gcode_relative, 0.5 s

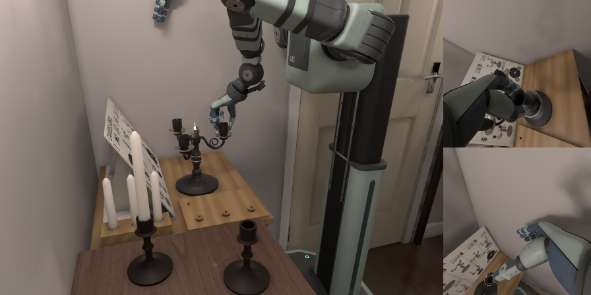R 518 -205 538, 32 34 -89, 20 -94 -28, 81, tips 13 -10 103, 18 89 104, 3 90 105, -11 90 102. L 343 -47 201, -1 0 -100, -78 63 1, 24, tips 16 -21 104, 21 -58 105, 4 -57 104, -8 -34 50. Base. Camera 515 884 515, -16 -91 -38, -98 18 -1

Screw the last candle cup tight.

T1 G91 G1 X-0.3 Y0.4 Z0.2
T2 G91 G1 X0.4 Y0.1 Z1.1 A-0.2 B-0.1 C-2.9 S8.8
T2 M100 (thumb) -1.6 0.4 0.2
T2 M100 (index) -0.3 1.1 -0.6
T2 M100 (ring) 0.0 -0.5 -1.0
